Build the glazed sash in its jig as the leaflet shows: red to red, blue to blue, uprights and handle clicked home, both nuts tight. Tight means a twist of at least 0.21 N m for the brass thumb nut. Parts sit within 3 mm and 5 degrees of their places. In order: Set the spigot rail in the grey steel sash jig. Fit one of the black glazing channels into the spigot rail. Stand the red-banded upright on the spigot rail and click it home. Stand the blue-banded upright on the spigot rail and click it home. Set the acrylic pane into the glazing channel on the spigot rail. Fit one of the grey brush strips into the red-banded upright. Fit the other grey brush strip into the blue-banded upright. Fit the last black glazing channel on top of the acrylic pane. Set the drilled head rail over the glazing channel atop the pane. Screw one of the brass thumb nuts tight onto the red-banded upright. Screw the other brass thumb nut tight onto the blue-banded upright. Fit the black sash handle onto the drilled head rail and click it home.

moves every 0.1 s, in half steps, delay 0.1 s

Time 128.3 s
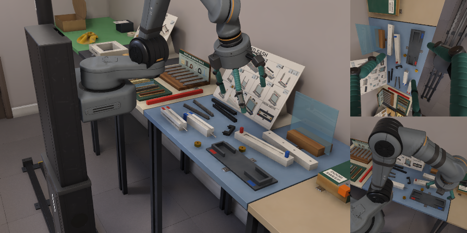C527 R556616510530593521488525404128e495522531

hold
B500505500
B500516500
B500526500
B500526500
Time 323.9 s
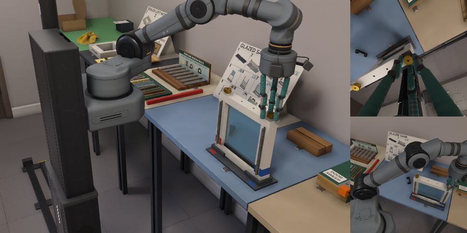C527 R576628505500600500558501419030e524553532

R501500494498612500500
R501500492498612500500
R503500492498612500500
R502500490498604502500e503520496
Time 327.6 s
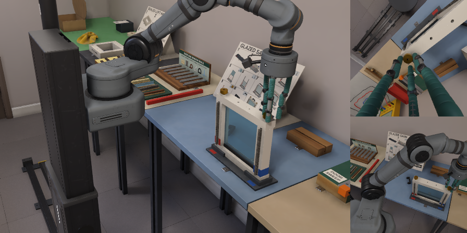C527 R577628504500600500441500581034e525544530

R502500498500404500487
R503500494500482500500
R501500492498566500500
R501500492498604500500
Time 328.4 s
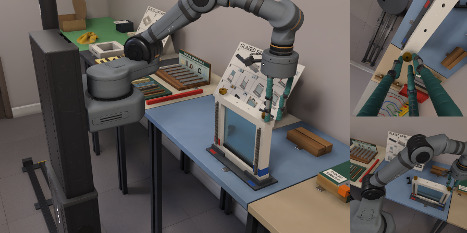C527 R577628503500600501483500599030e525545530

R496502509500612502500e499516508
R498502512502612502500e497520508
R498504512502612500500
R498504512502612500500
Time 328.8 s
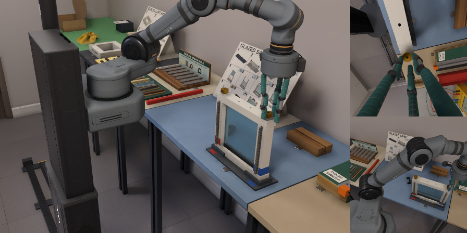C527 R577628503500600499562501579030e525548531

R498504512502610498500
R500502512502610498500
R500502510502612498500
R502500509500610498500
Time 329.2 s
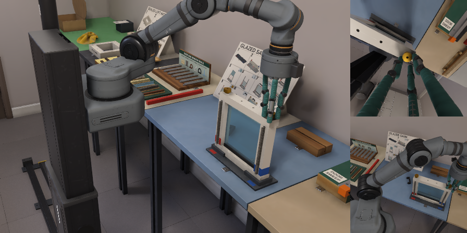C527 R577629503499600500600501507030e525550531

R504500503498610498500e497520506
R502500498500612500500
R501500496500612498500
R503500494500612500500
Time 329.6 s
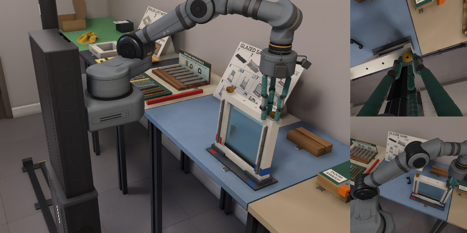C527 R577629505500600500572500431030e524553532

R503500492500612500500
R503502492498610500500
R501502492498610500500
R501502492498612500500
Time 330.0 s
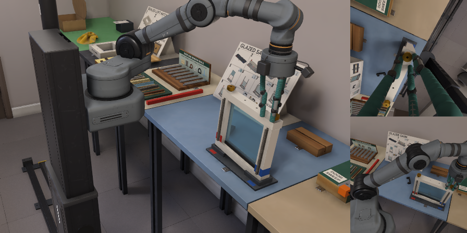C527 R577629505499600501498501400030e525555531

R503500492498606500500
R503500492498566500500
hold
Re496514501
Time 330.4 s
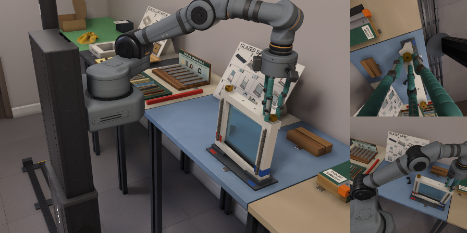C527 R577629505499600501441501419030e525558531

R501500492496500497500
hold
hold
hold
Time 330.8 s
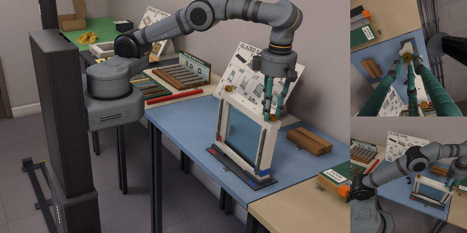C527 R576629505499600501441500419030e524559531

R500500498500500500500
hold
hold
hold
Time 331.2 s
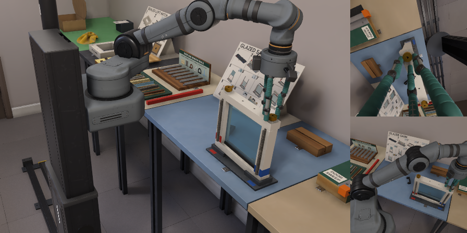C527 R576629506499600501441500420030e524558532

hold
R504500489498452498510
R504500487498406498504
R504500487498388498500
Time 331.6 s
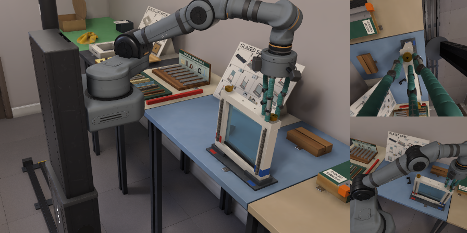C527 R577629505500600501461500408033e524558532

R501500494500388498500
R500500498498390498500
R500500502500390500500
R500500502500390500500e504492499
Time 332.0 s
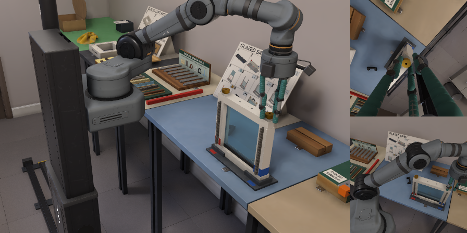C527 R577629504500600500542500409034e524554531

R500500498500390500500
R500500500500388500500
R500500502500388498500
R500500500500390500500
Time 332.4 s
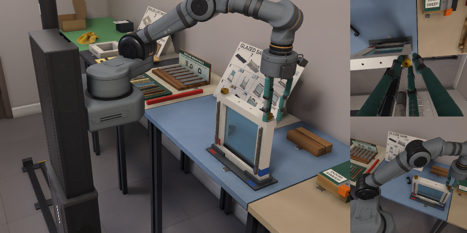C527 R577629504500600500595500470034e525551531

R500500500500390500500
R500500498500390500500e498494500
R501500496500390500500
R501500494500390500500
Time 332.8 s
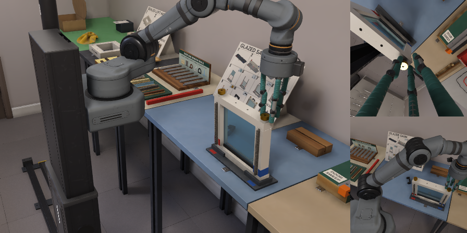C527 R577629505500600500586500550035e524548531

R502500490500390500500
R502500490500388500500
R501500492500388500500
R503502492500390498500
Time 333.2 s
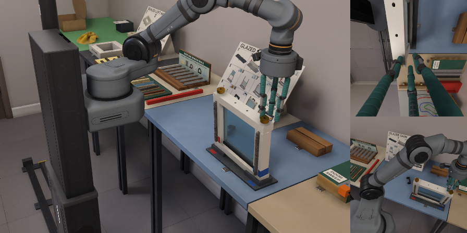C527 R577629505500600500521500598034e525546531

R503502492500390498500e501498496
R503504492498388500500
R501502494498388500500
R501500496500388500500
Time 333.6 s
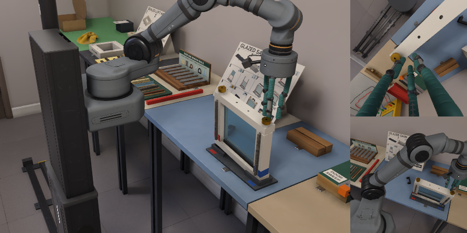C527 R577629504500600500442500581032e525544530

R501498494500404500486
R499502492500482500500
R496502489500564500500
R497500495500604500500
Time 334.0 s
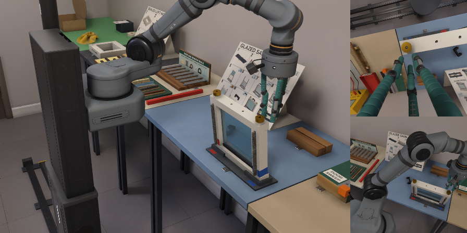C527 R577629504500600500417500555025e525542530

R497500506500612502500e501518506
R499500506500612500500
R500500502500612500500
R501500496500612500500
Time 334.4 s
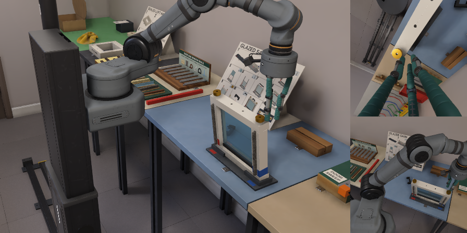C527 R577629504500600500484500599021e525545530

R500502498500612500500
R500500502500612500500
R499500504500610500500e502518502
R500502500500610500500
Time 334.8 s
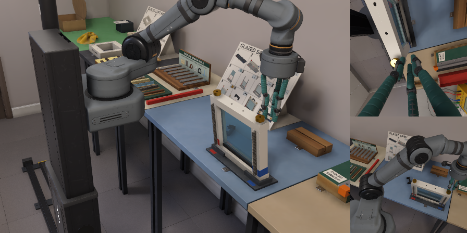C527 R577629504500600500563500578021e525546531

R500502500500610500500
R500502502500610500500
R502502500500612500500
R502500500500612500500
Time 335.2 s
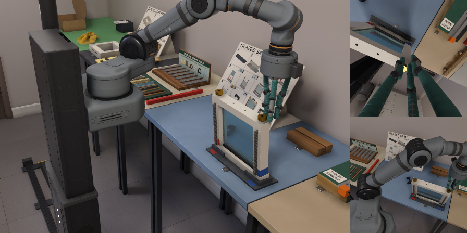C527 R577629504500600500600500506021e524550531

R498500502500612500500e500518502
R497500504500612500500
R495502507500610500500
R497502506500610500500
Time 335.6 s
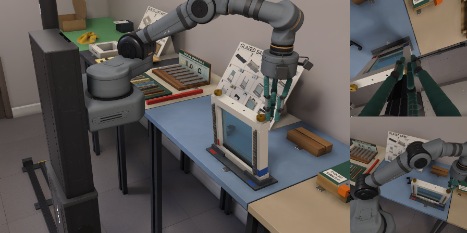C527 R577629503500600500571500430020e525553531

R500500500500612500500
R500500498500612500500
R500500500500610500500
R500502502500612500500
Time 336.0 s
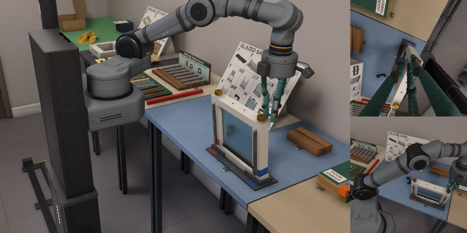C527 R577629504500600500496500400020e524555531

R500502502500604500500
R500502500502564500500
R499502504502524500500
Re504512501
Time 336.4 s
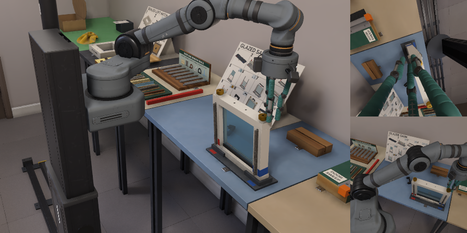C527 R577629503500600500440500420021e524557531

hold
hold
R500500500500500500500
hold
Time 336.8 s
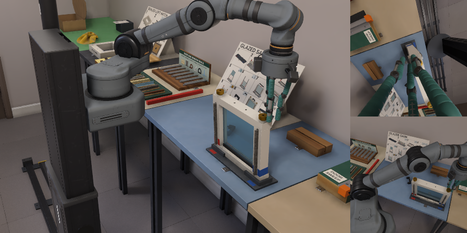C527 R577629503501600499440500420021e524558531

hold
hold
R500500500500500500500
hold
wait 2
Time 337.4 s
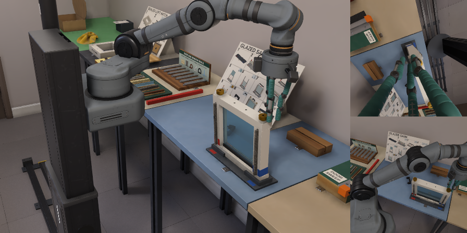C527 R577629503501600499440500420021e524558531

R500500500502492500513
R497500504502454502500
R497502508502414502500
R499502508500394500500
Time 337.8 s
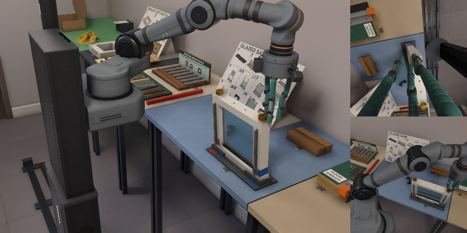C527 R577629503500600500460500408032e525557531

R499502504500390500500
R498502498500392500500
R499502496500390500500
R499502492498390500500e500494500
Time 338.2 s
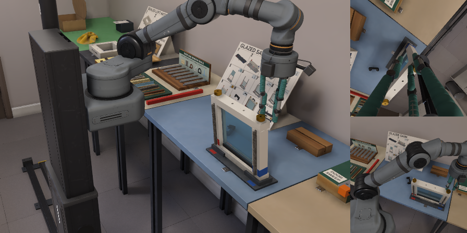C527 R577629506500600501539501408034e525553531

R499502486498390498500
R498500487500392498500
R499500494500404500487
R500500500500476500500
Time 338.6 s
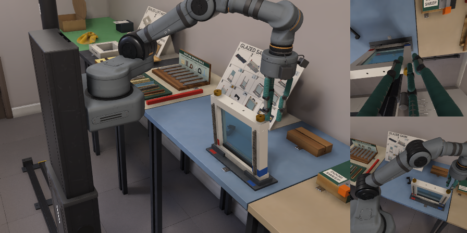C527 R577629504500600500593500464032e525551531

R502500502500552500500
R500500502500590500500
R498500500500596500500
R498500502500598500500e500518502
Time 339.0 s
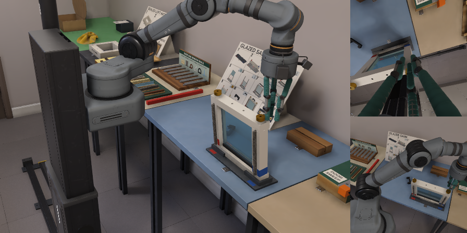C527 R577629504500600500575500434020e525551531

R500500502500596500500
R500500502500596502500
R500502500500596502500
R502502500500596500500
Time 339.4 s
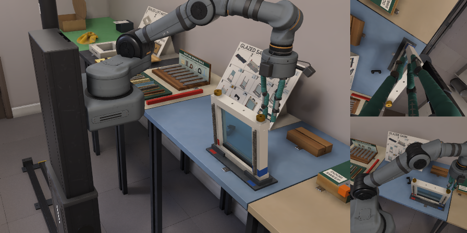C527 R577629504500600500512500401021e525554531

R500502500500596500500
R498500500500596500500
R500500500500590500500
R499502506500558502500e502516502
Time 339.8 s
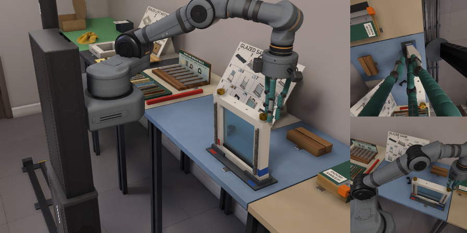C527 R577629503501600500444500417022e524556531

hold
hold
R498504512502500500500
hold
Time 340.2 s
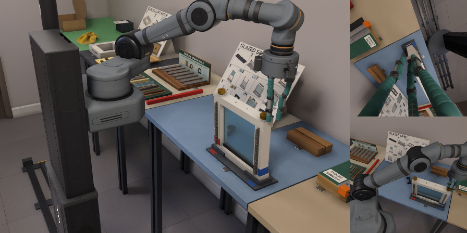C527 R578629503500600499431499428022e525558531

hold
R500500502500500500500
hold
hold
hold
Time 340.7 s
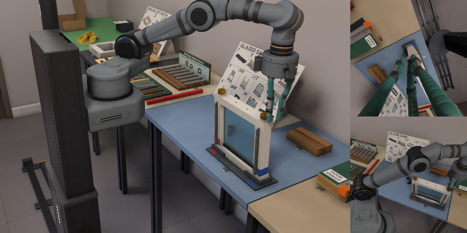C527 R578629503501600499431500428022e525558531

R500500500500500500500
hold
hold
R498498502
R500500500
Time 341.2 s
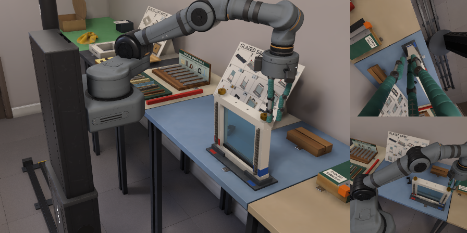C527 R578629502501600499431500428021e525559531

hold
hold
hold
hold
R497500508502454502513
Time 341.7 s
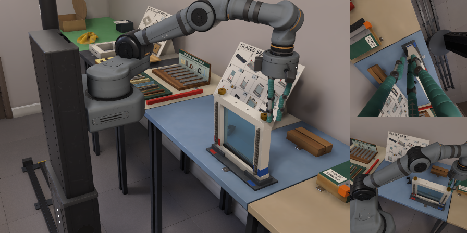C527 R578629502501600499431500428021e525559531

R493502515502408502500
R496502511502390500500
R497502506502388500500
R500502500500390500500
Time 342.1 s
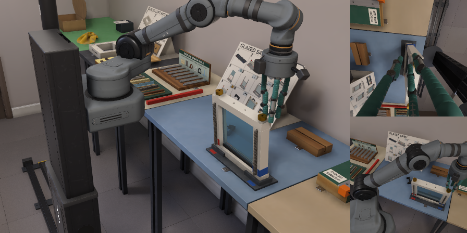C527 R577629504500600500488500401033e524556531

R502502498500390500500
R499502496500390500500e500492498
R499502492498404498487
R498502489498482500500
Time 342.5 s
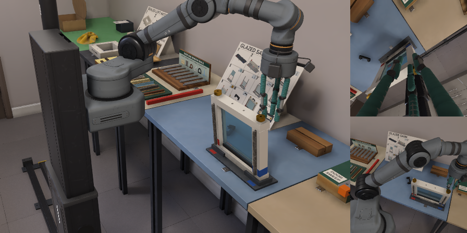C527 R577629506500600500564500423033e525552532

R499500494500564500500
R500500498500604500500
R500502502500610500500
R500502502500610500500e500520502
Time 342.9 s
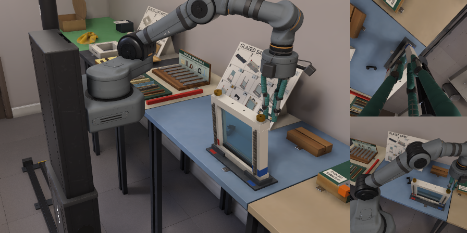C527 R577629504500600500525500403021e525553531

R502502502500612500500
R500502500500612500500
R500502500500602502500
R499502506500564502500
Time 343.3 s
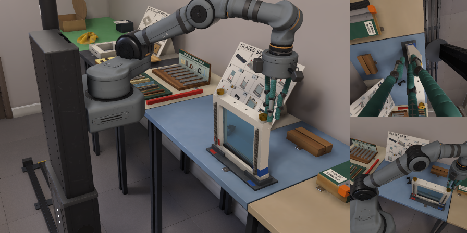C527 R577629503501600500446500416022e524557531

R498502512502524500500
hold
hold
hold
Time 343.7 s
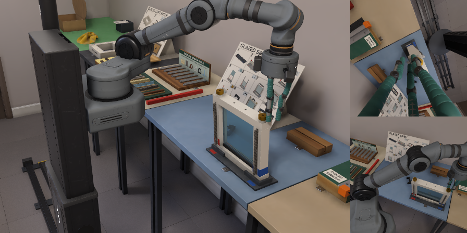C527 R577629503501600499431500428022e524558531

R500500502500500500500
hold
hold
hold
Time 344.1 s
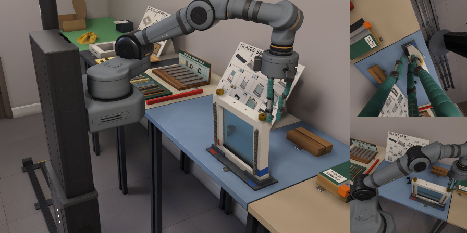C527 R578629502501600499430500428021e524558531

R500500500500500500500
hold
hold
hold
R500500502502492500513
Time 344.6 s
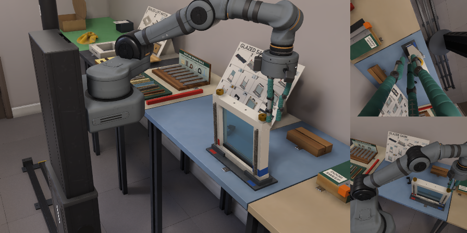C527 R578629502501600499430500428021e524558531

R498500510504452503500
R497502514502412502500
R498502510500394500500
R499504506500390500500
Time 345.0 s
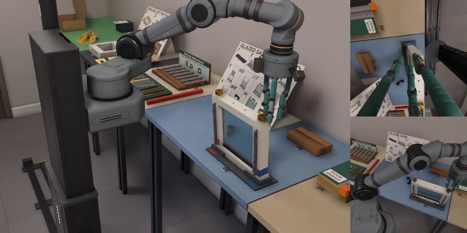C527 R577629504500600500468500405034e525556531

R500504500500388500500
R499504496500390500500
R499502494500390500500e500492498
R498502491498404500487
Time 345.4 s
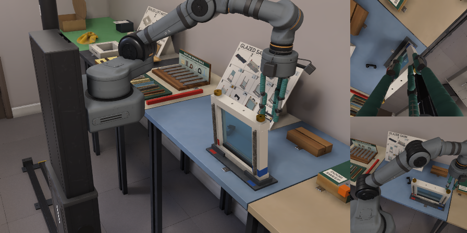C527 R577629506500600501548501412034e525552532

R499502486498480498500
R500502490500564500500
R498502498500604500500
R502502502498612500500
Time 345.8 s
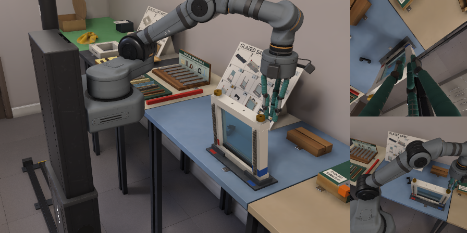C527 R577629504500600500544500410021e525552531

R501502504500612500500e502522502
R500502502500610500500
R500502500500610500500
R500502500500602502500
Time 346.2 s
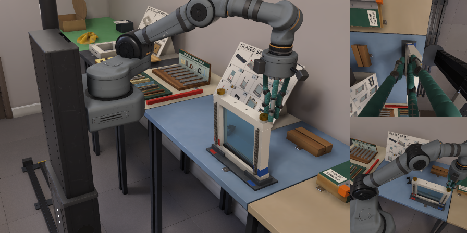C527 R577629504501600500464500407021e524555532

R499502506502566502500
hold
R497502516502504500500
hold
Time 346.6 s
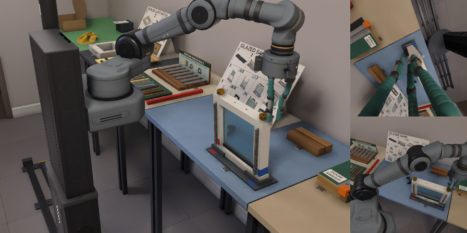C527 R578629503500600499431499428022e525557531

hold
hold
R500500502500500500500
hold
hold
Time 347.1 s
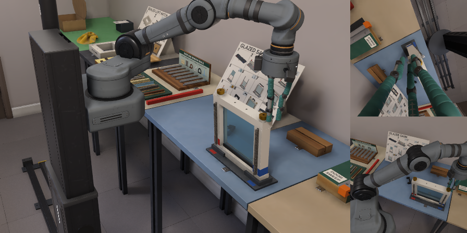C527 R578629503500600498431499428021e525557531

hold
R500500500500500500500
hold
hold
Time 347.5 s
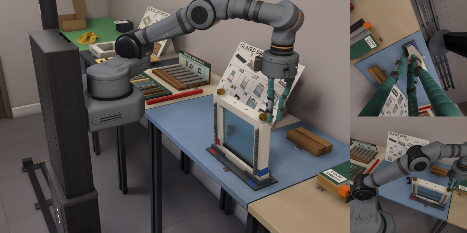C527 R578629502501600498430499428021e525557531

hold
R500500500
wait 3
R496502509504452501513
R495502517504406503500
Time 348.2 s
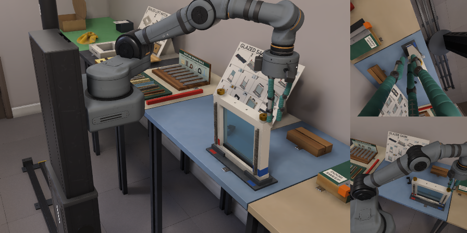C527 R578629502501600498430499428021e525557531

R497502514502392502500
R499502506500390500500
R500504502500390498500
R498504498500390500500
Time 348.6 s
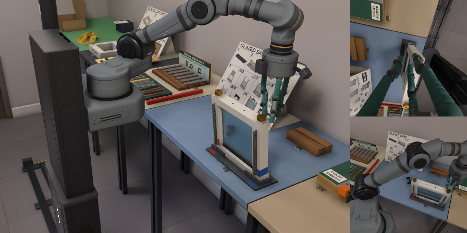C527 R577629505500600500499500400034e525553532

R497504493500388500500e498492498
R499504492498404500487
R500502490498482500500
R499502492500564500500
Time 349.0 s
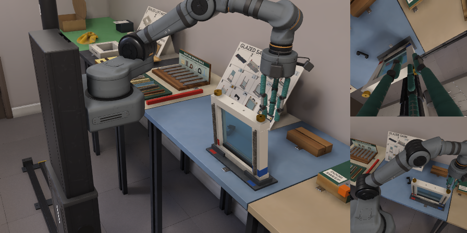C527 R577629506500600500570500428032e525551532

R501502494500604500500
R500502500498610500500
R501502504498612500500e499522506
R499502504500612500500
